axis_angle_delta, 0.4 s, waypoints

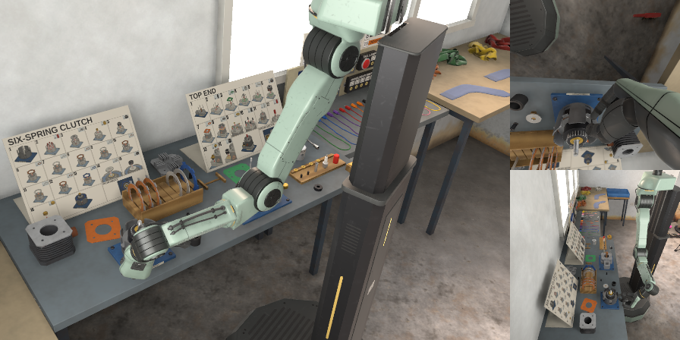R 386 407 100, 70 -65 -31, 0 43 -90, 2, tips 19 41 149, 21 71 150, 8 52 90, -13 48 79. Base. Camera -424 1201 1178, 41 -71 -58, -84 -54 8

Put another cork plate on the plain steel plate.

position: 1.6 -1.6 5.7; rotation: 0.87 -0.01 -0.49 6.7; gripper: 0.2; thumb: 0.0 0.0 0.0; index: 0.0 0.0 0.1; middle: 0.0 0.0 0.0; ring: 0.0 0.0 0.0
base: 0.0 0.0 0.0
